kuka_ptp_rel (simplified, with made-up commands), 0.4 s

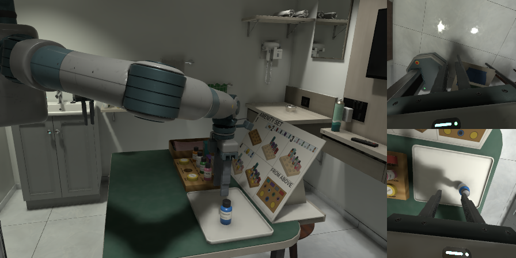R joints 78 73 -93 102 83 -76 52, 526 -504 104, 0 0 -100, -38 -93 0, 57. L joints 64 77 -79 138 -104 84 -27, 380 375 133, 0 0 -100, 100 4 0, 22. Torso joints 786. Base. Camera -17 -1094 525, 57 77 -28, 81 -59 2

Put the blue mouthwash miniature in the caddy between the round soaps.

R: PTP_REL {A1 -2.63, A2 0.44, A3 -2.93, A4 -3.92, A5 -0.46, A6 5.72, A7 -3.82}
L: PTP_REL {A1 0.17, A2 -0.02, A3 0.12, A4 -0.03, A5 0.26, A6 0.18, A7 -0.05}
SET_torso({t1 -1.6})
